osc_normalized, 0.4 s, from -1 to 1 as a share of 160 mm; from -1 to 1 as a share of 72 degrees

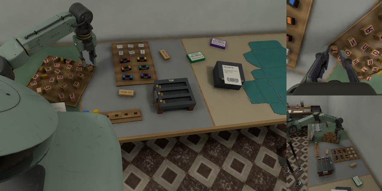R 774 -77 63, 0 0 -100, -50 87 0, 31. Base. Camera -33 -188 865, 59 -12 -80, -11 -99 7

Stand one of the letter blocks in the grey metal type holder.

[0.005, -0.004, -0.069, 0.000, 0.000, 0.003, 0.48, 0.000, 0.000, 0.000]
